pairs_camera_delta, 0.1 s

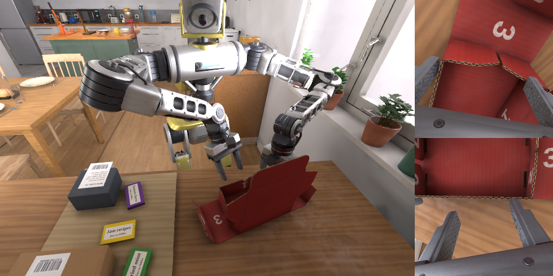R 82 112 631, 33 89 32, -80 44 -40, 61. L 235 148 644, 1 88 47, 52 40 -76, 104. Base. Camera 564, 1 -81 -59

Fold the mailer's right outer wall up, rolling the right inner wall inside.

R: position x=-30 y=+24 z=-38 rotation rx=+7.0 ry=+2.2 rz=+4.7 grip=+10 | L: position x=-1 y=+7 z=+13 rotation rx=+3.4 ry=-0.9 rz=+1.1 grip=-2 | base forward=+0 left=+0 turn_left=+0.0
